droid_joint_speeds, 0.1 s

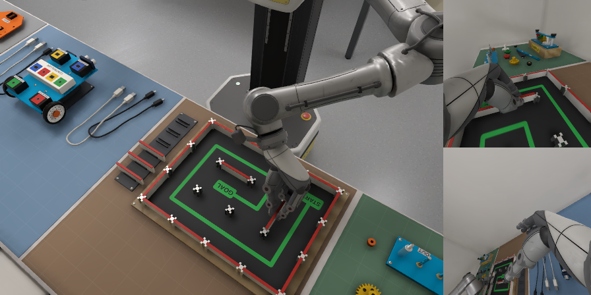R joints 33 50 15 106 -93 68 -109, 596 -245 343, 15 97 -19, 98 -17 -10, 104, tips 9 -10 133, 25 112 135, 7 113 135, -11 113 131. L joints 74 67 -77 97 -137 94 -30, 686 404 42, 51 8 -85, 3 -100 -7, 0, tips 17 -43 134, 18 -58 135, 7 -48 68, -11 -47 60. Torso joints 595. Base. Camera 996 495 739, -45 -34 -82, -58 82 -2

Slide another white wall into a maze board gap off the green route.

[0.00, 0.00, 0.00, 0.00, 0.00, 0.00, 0.00, 0.00, 0.000, 0.000, 0.000, 0.000, 0.000, 0.000, 0.000, 0.000, 0.000, 0.000, 0.000, 0.000, -0.04, -0.04, -0.02, -0.02, -0.03, -0.02, 0.03, 1.00, 0.000, 0.000, 0.000, 0.000, 0.000, 0.000, 0.000, 0.000, 0.000, 0.000, 0.000, 0.000, 0.000, 0.000, 0.000, 0.00]
